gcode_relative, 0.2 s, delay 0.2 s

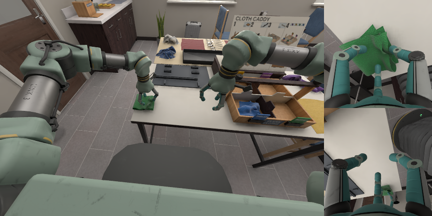R 462 -199 140, 0 0 -100, -63 77 0, 59, tips 0 -38 147, 33 19 147, -32 18 147. L 543 134 34, 0 -2 -100, 4 -100 2, 59, tips 0 38 147, 32 -19 147, -32 -19 147. Base. Head 5 52. Camera 102 6 530, 61 5 -79, 9 -100 0

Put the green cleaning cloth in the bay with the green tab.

T1 G91 G1 X0.0 Y0.0 Z0.0 A0.0 B0.0 C0.0 S59.6
T2 G91 G1 X-0.4 Y-1.8 Z-0.2 A-1.4 B-0.3 C-0.1 S70.9
T2 M100 (thumb) 0.0 -0.1 0.0
